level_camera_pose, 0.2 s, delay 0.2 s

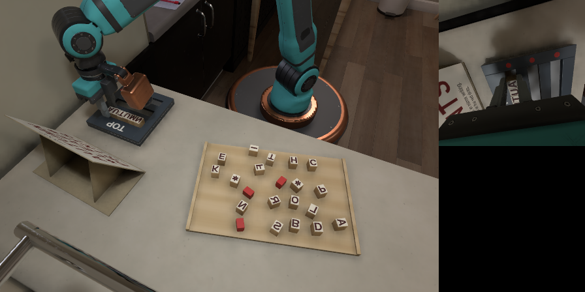R -293 545 548, 0 100 0, 41 0 91, 21. Camera 1363, 1 79 61, 100 -2 0
R427636387500600500541500591021

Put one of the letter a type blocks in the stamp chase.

R427636387500600500541500591000
